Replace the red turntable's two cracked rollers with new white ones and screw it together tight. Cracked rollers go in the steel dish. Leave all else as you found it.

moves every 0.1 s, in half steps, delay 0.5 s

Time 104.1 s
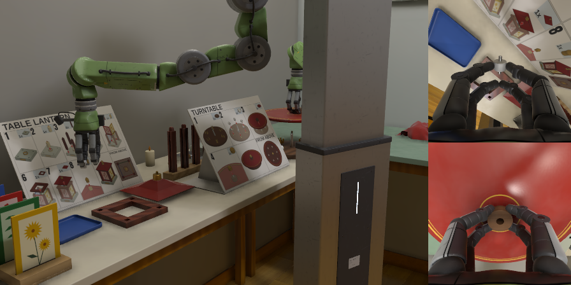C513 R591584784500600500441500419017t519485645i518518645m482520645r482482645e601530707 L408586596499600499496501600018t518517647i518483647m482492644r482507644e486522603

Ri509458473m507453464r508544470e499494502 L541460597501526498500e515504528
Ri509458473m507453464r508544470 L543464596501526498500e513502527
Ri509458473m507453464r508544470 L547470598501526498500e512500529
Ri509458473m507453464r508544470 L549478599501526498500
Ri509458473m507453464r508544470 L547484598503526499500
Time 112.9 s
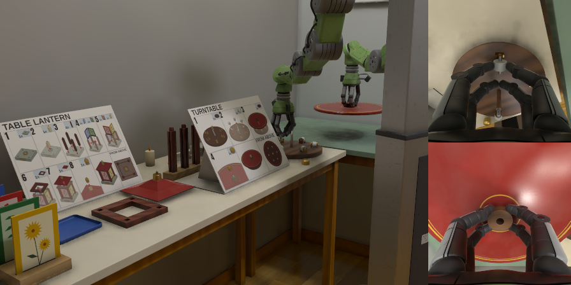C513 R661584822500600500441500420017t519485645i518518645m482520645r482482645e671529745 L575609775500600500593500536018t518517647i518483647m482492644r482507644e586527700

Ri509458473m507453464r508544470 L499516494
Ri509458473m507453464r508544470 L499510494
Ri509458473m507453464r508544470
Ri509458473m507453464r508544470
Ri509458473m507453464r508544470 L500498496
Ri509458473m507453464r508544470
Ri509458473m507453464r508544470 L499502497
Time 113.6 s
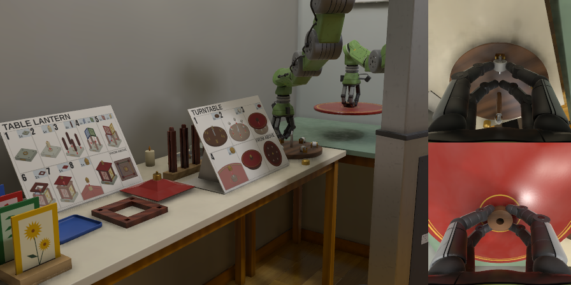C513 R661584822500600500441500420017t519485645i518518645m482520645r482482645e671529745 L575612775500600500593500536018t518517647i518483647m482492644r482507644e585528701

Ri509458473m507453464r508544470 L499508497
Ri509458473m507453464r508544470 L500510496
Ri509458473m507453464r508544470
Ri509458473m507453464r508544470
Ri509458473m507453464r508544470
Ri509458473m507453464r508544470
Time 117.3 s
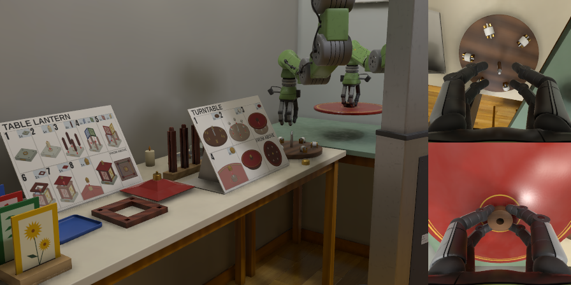C513 R661584822500600500441500420017t519485645i518518645m482520645r482482645e671529746 L578592757500600502529499596040t518528647i518472647m482472646r482528646e589535678

Ri509458474m507453464r508544471 L510500443498428499500
Ri509458474m507453464r508544471 L512500444498426499500
Ri509458474m507453464r508544471 L512502444498426499500
Ri509458474m507453464r508544471 L511502445500428500500
Ri509458474m507453464r508544471 L510506443498428499500
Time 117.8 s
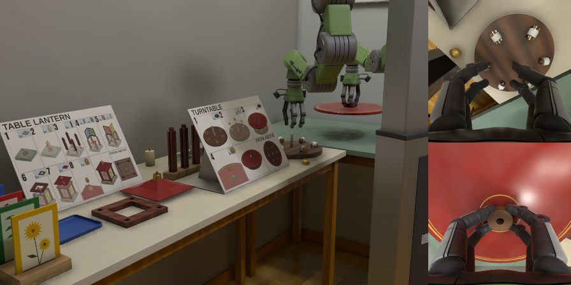C513 R661584822500600500441500420017t519485645i518518645m482520645r482482645e671529746 L582592742500600501462499592040t518528647i518472647m482472646r482528646e591540664

Ri509458474m507453464r508544471 L510512443498426499500
Ri509458474m507453464r508544471 L511524445498428499500
Ri509458474m507453464r508544471 L510536450500432500500
Ri509458474m507453464r508544471 L508548458500444500500
Ri509458474m507453464r508544471 L506556468500462500500
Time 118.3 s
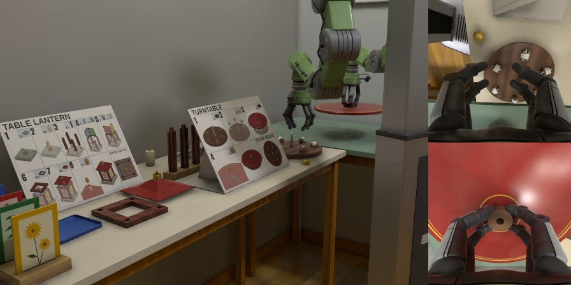C513 R661584822500600500441500420017t519485645i518518645m482520645r482482645e671529746 L585592728500600501412499548040t518528647i518472647m482472646r482528646e593544650

Ri509458474m508453464r508544471 L503560481500478500500
Ri509458474m508453464r508544471 L501556491
Ri509458474m508453464r508544471 L500540496501498498500
Ri509458474m508453464r508544471 L499518497
Ri509458474m508453464r508544471
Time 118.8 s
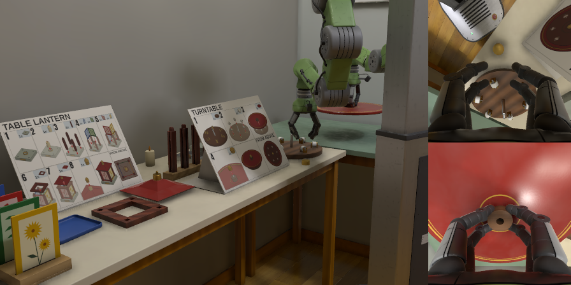C513 R661584822500600500441500420017t519485645i518518645m482520645r482482645e671529746 L587601715500600500400500491040t518528647i518472647m482472646r482528646e594548638

Ri509458474m508453464r508544471
Ri509458474m508453464r508544471
Ri509458474m508453464r508544471
Ri509458474m508453464r508544471
Ri509458474m508453464r508544471
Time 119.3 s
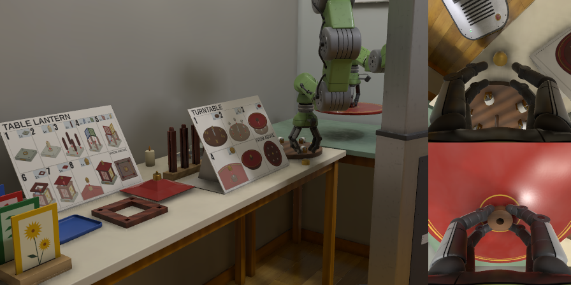C513 R661584822500600500441500420017t519485645i518518645m482520645r482482645e671529746 L588612714500600500401500484040t518528647i518472647m482472646r482528646e594550637

Ri509458474m508453464r508544471
Ri509458474m508453464r508544471
Ri509458474m508453464r508544471
Ri509458474m508453464r508544471 L500510496
Ri509458474m508453464r508544471 L498532496
Ri509458474m508453464r508544471 L498546496
Ri509458474m508453464r508544471 L499546497
Ri509458474m508453464r508544471 L499532497
Ri509458474m508453464r508544471 L499516497
Ri509458474m508453464r508544471
Ri509458474m508453464r508544471
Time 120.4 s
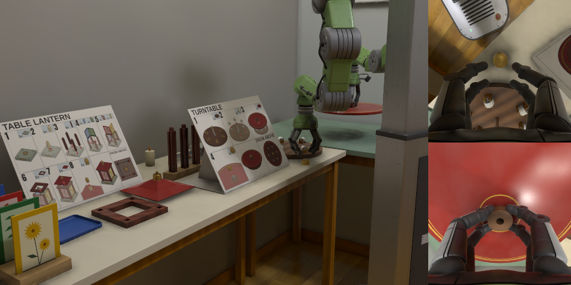C513 R661584822500600500441500420017t519485645i518518645m482520645r482482645e671529746 L587616714500600500401500484040t518528647i518472647m482472646r482528646e594551637

Ri509458474m508453464r508544471
Ri509458474m508453464r508544471 Lt500494500i500506500m500505500r500495500
Ri509458474m508453464r508544471 Lt500489500i500511500m500511500r500489500
Ri509458474m508453464r508544471 Lt500494498i500510497m500509498r500491498
Ri509458474m508453464r508544471 Lt500499500i500502500m500501500r500499500
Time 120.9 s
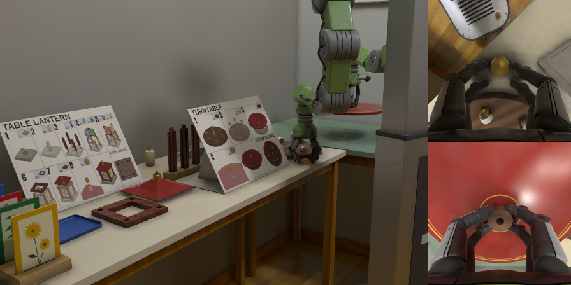C513 R661584822500600500441500420017t519485645i518518645m482520645r482482645e671529746 L587622714500600500401500484040t518528647i518472647m482472646r482528646e594551637

Ri509458474m508453464r508544471 Lm500503501r500497501
Ri509458474m508453464r508544471 Lt500491498i500511497m500509498r500491498
Ri509458474m508453464r508544471 Lt500482493i500525490m500523490r500477490
Ri509458474m508453464r508544471 Lt500474488i500536482m500531483r500469483
Ri509458474m508453464r508544471 Li500535482m500523487r500477487
Ri509458474m508453464r508544471 Lt500474489i500537481m500519490r500481490
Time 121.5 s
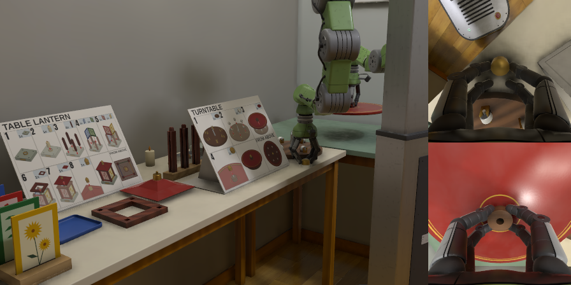C513 R661584822500600500441500420017t519485645i518518645m482520645r482482645e671529746 L587622714500600500401500484028t518523646i518478646m482481645r482519645e594551637

Ri509458474m508453464r508544471
Ri509458474m508453464r508544471
Ri509458474m508453464r508544471
R489494488i509458474m508453464r508544471 L499484497
R470494472i509458474m508453464r508544471 L499462497t500476489i500535482m500518490r500482490
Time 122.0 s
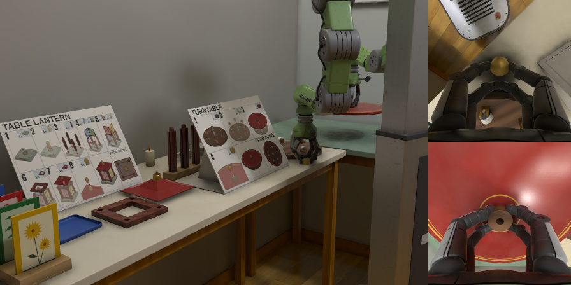C513 R661584822500600500441500420017t519485645i518518645m482520645r482482645e671529746 L587622714500600500401500484024t518520646i518479646m482495641r482505641e594551637

R449496454i509458474m508453464r508544471 L499440494t500477490i500535483m500517491r500483491
R430498439i509458474m508453464r508544471 L499422494
R420498431i509458474m508453464r508544471 L500410493
R415498428i509458474m508453464r508544471 L498400492i500534484m500516491r500484491
R417500429i509458474m508453464r508544471 L499398490t501478490i500533484
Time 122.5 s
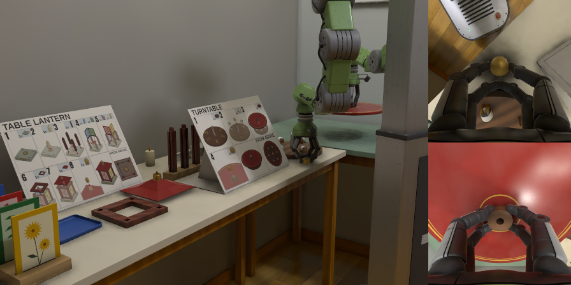C513 R659584821500600500440500420017t519485645i518518645m482520645r482482645e671530745 L587620714500600501401500484024t518520646i518479646m482495641r482505641e594551637

R417500429i509458474m508453464r508544471 L501398491m500515492r500485492
R417500429i509458474m508453464r508544471 L503412492t500478491i500533485
R416500431i509458474m508453464r508544471 L503432492
R417500429499498502500i509458474m508453464r508544471 L501456494
R417500429i509458474m508453464r508544471 Le500478504
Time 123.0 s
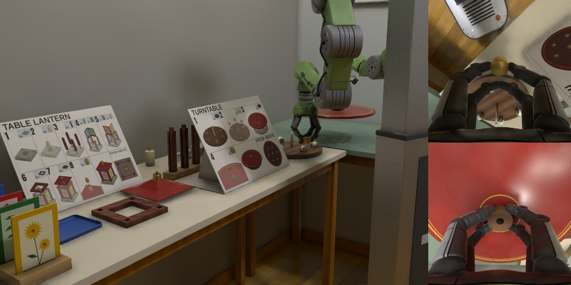C513 R638586803501600501440501420017t519485645i518518645m482520645r482482645e664535731 L587595713500600501401501484024t518520646i518479647m482495641r482505641e595546636

R417500429i509458474m508453464r508544471
R417498429i509458474m508453464r508544471
R417500429i509458474m508453464r508544471 Lt500479491i500532485m500514492r500486492
R419500430i509458474m508453464r508544471
R419500430i509458474m508453464r508544471
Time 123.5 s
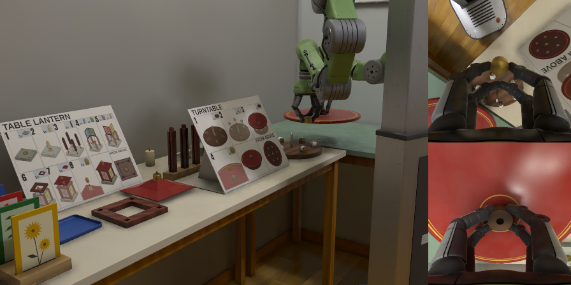C513 R617587787501600501441501419017t519485645i518518645m482520645r482482645e660538724 L587579712500600501401501484024t518520646i518479647m482495642r482505641e594541638

R422502432i509458474m508453464r508544471
R435508442i509458474m508453464r508544471
R457516459i509458474m508453464r508544471
R477514476i509458474m508453464r508544471
R494504491i509458474m508453464r508544471
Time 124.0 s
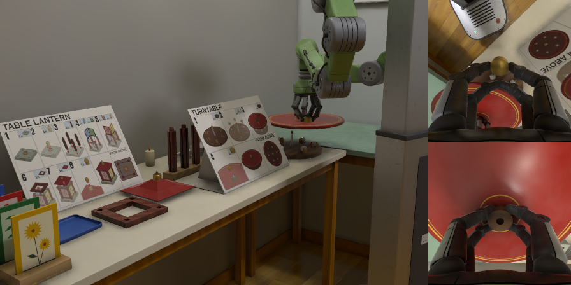C513 R593589766501600500441501419017t519485645i518518645m482520645r482482645e652539718 L587580712500600501401500484024t518520646i518479647m482495641r482505641e594539638

Ri509458474m508453464r508544471
Ri509458474m508453464r508544471
Ri509458474m508453464r508544471
Ri509458474m508453464r508544471
Ri509458474m508453464r508544471
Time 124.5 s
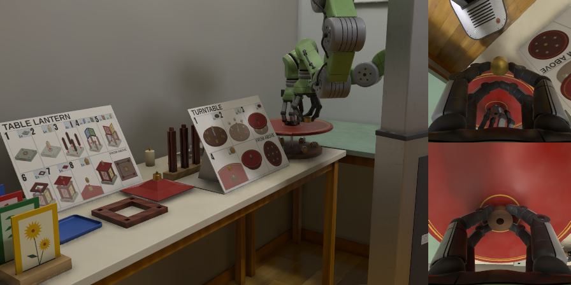C513 R582593757501600500441501419017t519485645i518518645m482520645r482482645e647539717 L587580711500600501401501484024t518520646i518479647m482495642r482505641e594539638

Ri509458474m508453464r508544471
Ri509458474m508453464r508544471
R503496499i509458474m508453464r508544471 L506498499
Ri509458474m508453464r508544471
R503494499i509458474m508453464r508544471
Ri509458474m508453464r508544471
Ri509458474m508453464r508544471
R503496499i509458474m508453464r508544471
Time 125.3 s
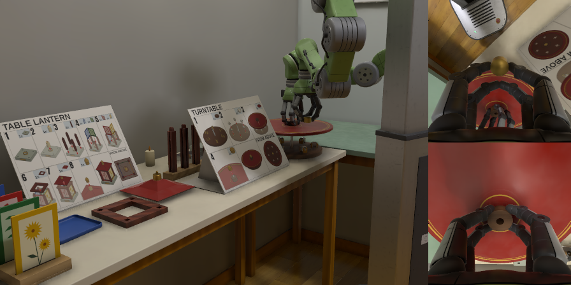C513 R582593757500600500441500419017t519485645i518518645m482520645r482482645e647540717 L587580712500600501401501484024t518520646i518479647m482495641r482505641e594539638

R503508499i509458474m508453464r508544471
R504518500i509458474m508453464r508544471
R504522500i509458474m508453464r508544471
R503518499i509458474m508453464r508544471
R501510498i509458474m508453464r508544471
Ri509458474m508453464r508544471
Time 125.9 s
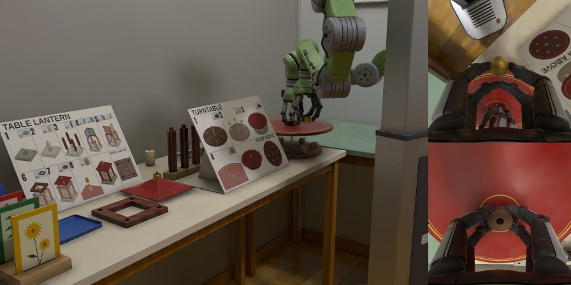C513 R582593757500600500441500419017t519485645i518518645m482520645r482482645e647540717 L587580712500600501401501484024t518520646i518479647m482495642r482505641e594539638

Ri509458474m508453464r508544471
Ri509458474m508453464r508544471
R503496499i509458474m508453464r508544471
R503506499i509458474m508453464r508544471
R501516498i509458474m508453464r508544471
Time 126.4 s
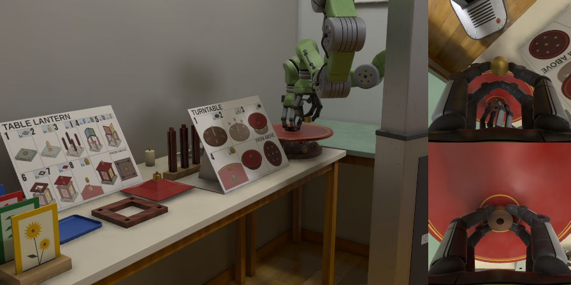C513 R582599758500600500441500419017t519485645i518518645m482520645r482482645e648541717 L587580712500600501401501484024t518520646i518479647m482495641r482505641e594539638

R503522499i509458474m508453464r508543471
R506526499i509458474m508453464r508544471
R504522500i509458474m508453464r508544471
R504520500i509458474m508453464r508543471
R504510500i509458474m508453464r508544471
R506502499i509458474m508453464r508543471
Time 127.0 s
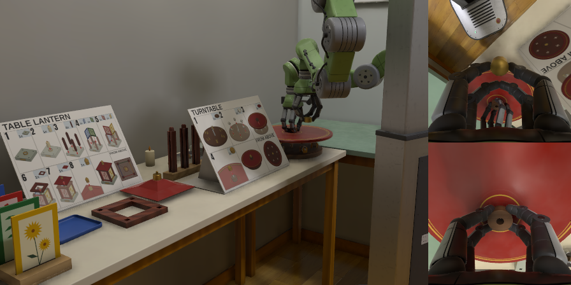C513 R582602758500600500441500419017t519485645i518518645m482520645r482482645e648542717 L587580711500600501401501484024t518520646i518479647m482495641r482505641e594539638

Ri509458474m508453464r508543471
Ri509458474m508453464r508543471
Ri509458474m508453464r508543471
R504502500t498524488i504465482m503460475r504536480
Rt499508497i503487496m503485494r503513495
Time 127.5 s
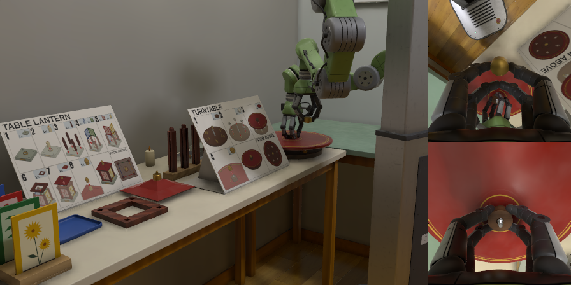C513 R582607758500600500441500419017t519485645i518518645m482520645r482482645e648543717 L587580711500600501401501484024t518520646i518479647m482495641r482505641e594539638

Rt500499500i500500501m500500501r500500501
Rt500499500i500501500m500501500r500499500
Rt499498500i500501500m500501500r500499500
Rt499498499i500501499m500501499r500498499
R504502498t499493500i500504500m500504500r500494500
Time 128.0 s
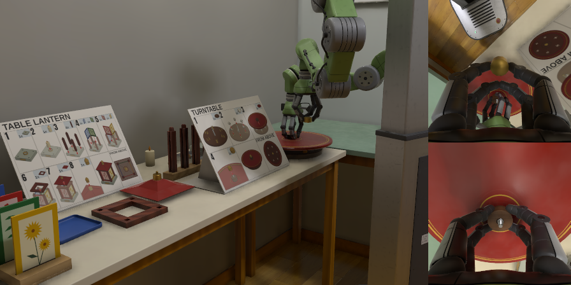C513 R582607758500600500441500419017t519485645i518518645m482520645r482482645e648543717 L587580711500600501401501484024t518520646i518479647m482495641r482505641e594539638

Rt500489501i500508500m500508500r500491500
Ri500509500m500509500
Rt500496501i500509501m500508501r500496501
Ri500507501m500506501
hold
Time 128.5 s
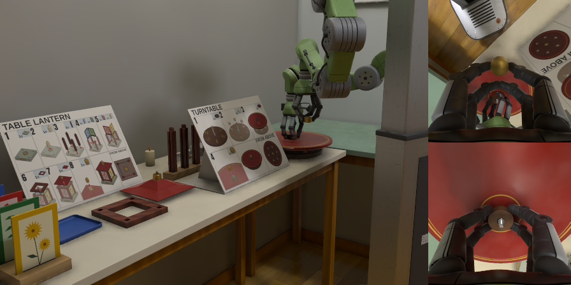C513 R582607758500600500441500419027t518480645i518522646m482525646r482478646e648543717 L587580712500600501401501484024t518520646i518479647m482495641r482505641e594539638

Ri500501500m500501500r500501500
Ri500499500m500497500r500499500
Ri500498500m500496500
R501498498m500495500 L502498501499496502500
R503480499i500498501 L500500512499484502500
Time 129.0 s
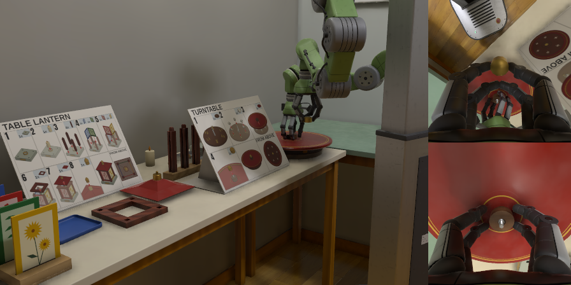C513 R582607758500600500441500419044t518472647i518531646m482533646r482471646e648543717 L588580711500600501401501484024t518520646i518479647m482495642r482505641e594539638

R503456502 L497504524500468500500
R511438512t500499500i500499500 L493508538500450500500
R522436525m500501500e500494504 L490508546500438500500e495506546
R540456546m500501500 L490508550500434500500
R556476566 L490508550500432500500
R564492575 L490508550502430501500
R565498576 L491510551502430501500
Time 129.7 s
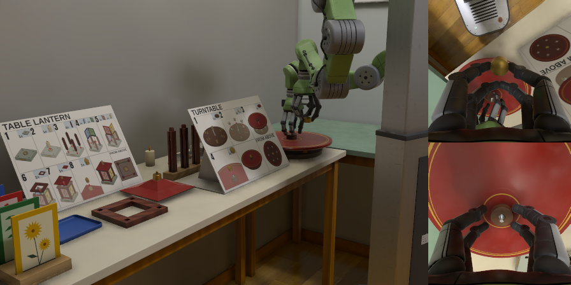C513 R583600759500600500441500419042t518471647i518529647m482528646r482471646e648542717 L586581716500600500407500462024t518520646i518479647m482495641r482505641e594541643

R565498576 L490510550502430501500
R564496575e513484532 L488508549503430499500
R560498573 L488508549503430499500
R557498567 L490508550500432500500
R547498553 L490508550500432500500
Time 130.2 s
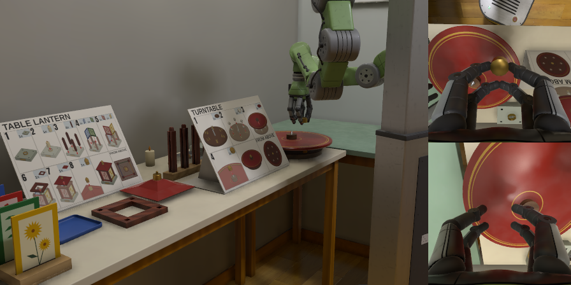C513 R597594776500600500441499419042t518471647i518529647m482529646r482471646e652541722 L583584730500600500448500415024t518520646i518479647m482495641r482505641e592544657

R535498538 L490508550502430501500
R519500519 L489512547503432499500
L490518543503438499500
L494526529502456501500
L496534514502474501500
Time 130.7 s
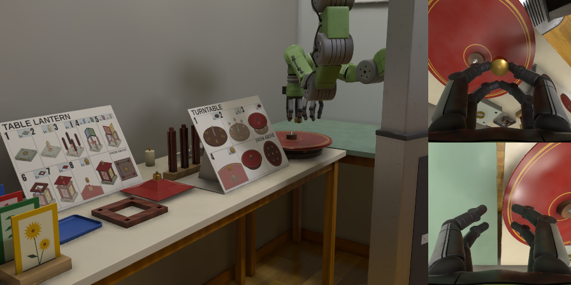C513 R612593794500600500441499419042t518471647i518529647m482529646r482471646e655538731 L580587745500600499510499400024t518520646i518479647m482495641r482505641e590545671

L500528504
L500518500503498499500
L500510496
L500504496
hold
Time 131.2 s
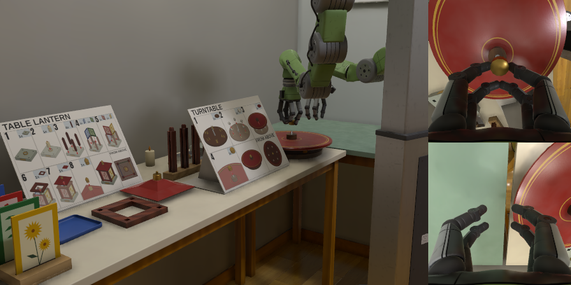C513 R615594797500600500441500419042t518471647i518529647m482529646r482471646e656537732 L578594755500600499554499416024t518520646i518479647m482495641r482505641e589546680

hold
hold
hold
hold
hold
hold
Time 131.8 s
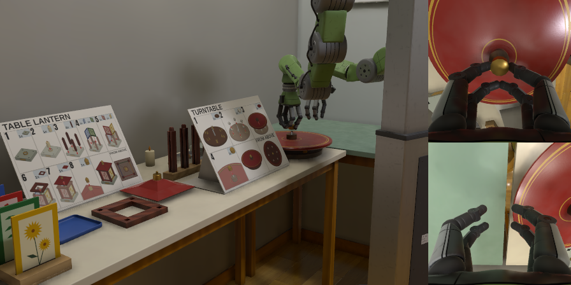C513 R615594797500600500441500419042t518471647i518529647m482529646r482471646e656537732 L578597755500600500555500416024t518520646i518479647m482495641r482505641e589546679

R499496497
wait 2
R500498496
hold
L499500497
L498502499
L498504499
L498506499
L500506500
L501504498
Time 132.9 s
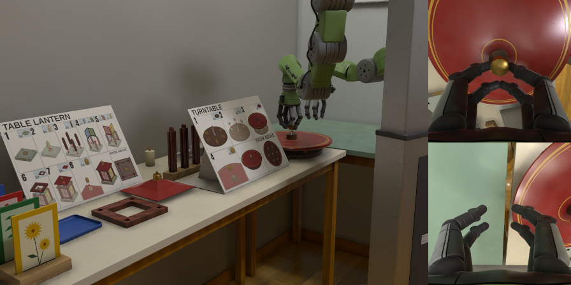C513 R614593797500600500441500419042t518471647i518529647m482529646r482471646e656537732 L578597755500600500555500416024t518520646i518479647m482495641r482505641e589546679

L501504498
L499504497
L499504497
hold
hold
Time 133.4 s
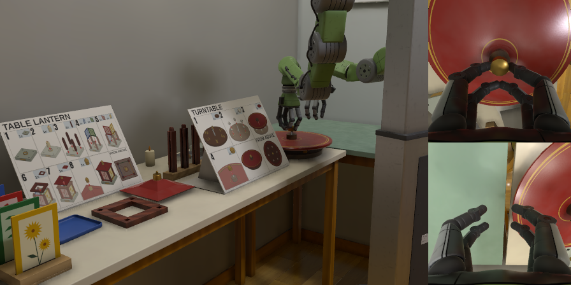C513 R614593797500600500441500419042t518471647i518529647m482529646r482471646e656537732 L578599755500600500555500416024t518520646i518479647m482495641r482505641e589546679

L501498498
hold
hold
L499502497
L498506499500508500500t500480492i500531485m500514493r500486493
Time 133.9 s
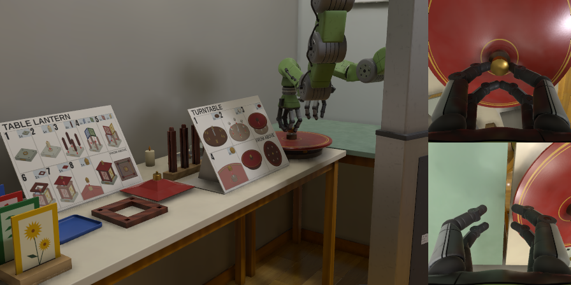C513 R614593797500600500441500419042t518471647i518529647m482529646r482471646e656537732 L578600755500600500555500416024t518520646i518479647m482495641r482505641e589547679

L497504505500548500500m500513493r500487493
L495500511500588500500i500531486
L496500514500608500500
L500500514503612499500
L503498514503614499500
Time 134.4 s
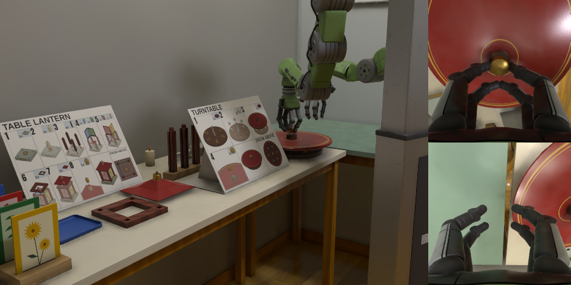C513 R614593797500600500441500419042t518471647i518529647m482529646r482471646e656537732 L578601755500600500554500416024t518520646i518479647m482495642r482505641e589547679

L506498513500614500500
L510500511499612502500
L514498509502612501500
L516498505502614501500
R499498497 L517500503500614500500
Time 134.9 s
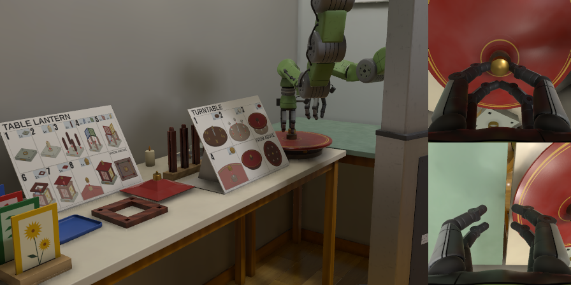C513 R614593797500600500441500419042t518471647i518529647m482529646r482471646e656537732 L577601759500600501473501404025t518520646i518480646m482495642r482505642e588544683

L517500499500612500500
L517498496500612500500
L517500492500612500500
L515500488500614500500
L512498484501614498500
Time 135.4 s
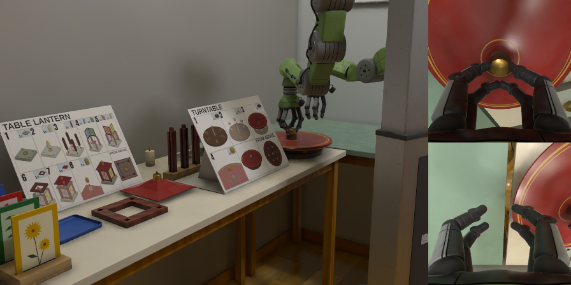C513 R614593797500600500441500419042t518471647i518529647m482529646r482471646e656537732 L580601762500600500406500465025t518520646i518480646m482495642r482505642e589543685

L511500483500612500500
L507500481500612500500
L503498481500614500500
L498500480500614500500
L496500481500612500500
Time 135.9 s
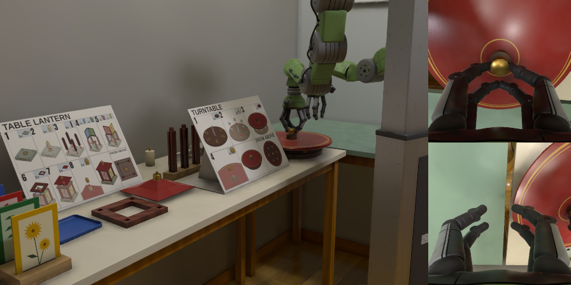C513 R614593797500600500441500419042t518471647i518529647m482529646r482471646e656537732 L584601761500600500423500563025t518520646i518480646m482495642r482505642e591542684

L493500481500612500500
L489500484500612500500
L485500486500612500500
L484500488500614500500
L484500492500614500500
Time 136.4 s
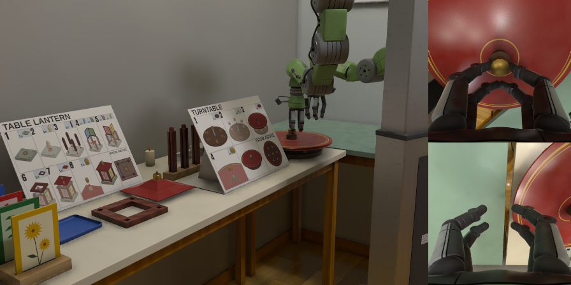C513 R614593797500600500441500419042t518471647i518529647m482529646r482471646e656537732 L586601757500600500516500599025t518520647i518480646m482495642r482505642e591542680

L482500496500612500500
L482500498500612500500
L485500502500606500500
L490500501500566500500
L496498500500524500500
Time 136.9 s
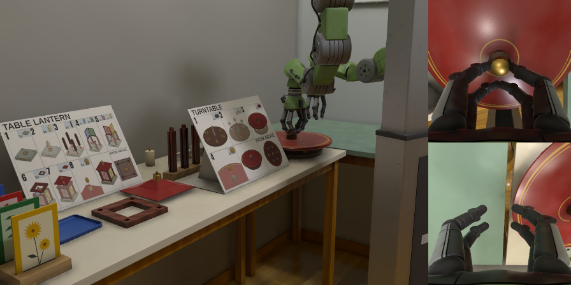C513 R614593797500600500441500419042t518471647i518529647m482529646r482471646e656537732 L583601753500600500597500526025t518520647i518480646m482495642r482505642e590540676

hold
hold
L499500497t500484494i501523491m500510495r500490495
Lt500495499i500508498m500503499r500497499
Lt500501500i500499500m500499500r500501500
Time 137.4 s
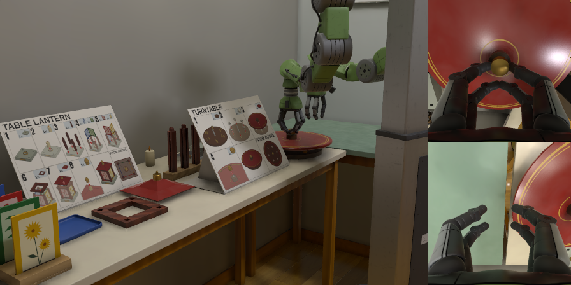C513 R614593797500600500441500419042t518471647i518529647m482529646r482471646e656537732 L579601754500600500586500449024t518520647i518480646m482495642r482505642e589538677

L502500497500490500500t500501500i500499500m500499500r500501500
L509500494500450500500t500501500i500498500m500499500r500501500
L514500492500410500500t500502500i500498500m500498500r500502500
L517498496500390500500t500505500i500495500m500492501r500508501
L517498499500384500500t500508499i500493500m500484503r500516503
L517498503500382500500t500504499i500496499m500484503r500516503
L517498506500384500500t500501500i500498500m500487503r500512503
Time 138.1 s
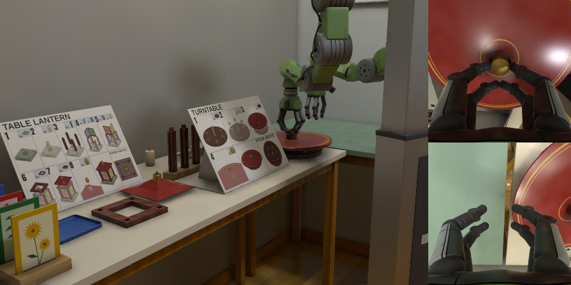C513 R614593797500600500441500419042t518471647i518529647m482529646r482471646e656537732 L579601754500600500589500454029t518523647i518478647m482493642r482507642e589539677

L515498510500384500500r500507502
L511498512500384500500t500499500m500496501r500504501
L508498514500384500500
L505498515500384500500
L500498514500384500500r500501500
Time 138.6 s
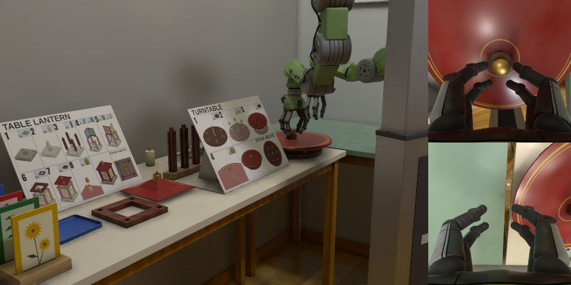C513 R614593797500600500441500419042t518471647i518529647m482529646r482471646e656537732 L584601754500600500580500560042t518530646i518472646m482476646r482524645e591541677

L498498515500384500500
L493498515500384500500
L490498512500384500500
L486498510500384500500
L484498507500386500500
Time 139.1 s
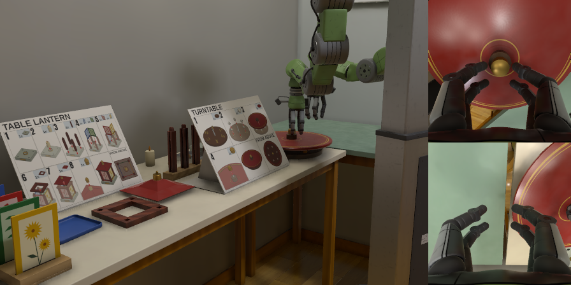C513 R614593797500600500441500419042t518471647i518529647m482529646r482471646e656537732 L586601758500600500485500599041t518529646i518471647m482472646r482528647e591542681

L483498501502386501500
L482498498502384501500
L482498496500384500500
L484498492500384500500
L486498489500384500500
